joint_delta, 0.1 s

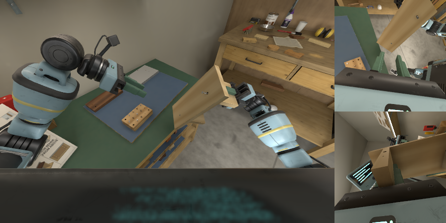R joints 37 34 -22 85 -26 81 -6, 435 -181 292, -15 89 43, 16 45 -88, 18. L joints 59 33 -30 117 86 -87 -4, 419 87 309, 13 -73 -67, -94 -30 14, 33. Torso joints 513. Base. Head 0 50. Camera 95 0 584, 64 0 -77, 0 -100 0

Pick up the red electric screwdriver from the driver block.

R498496502500505500498483 L492558526480539464543503 B500500500
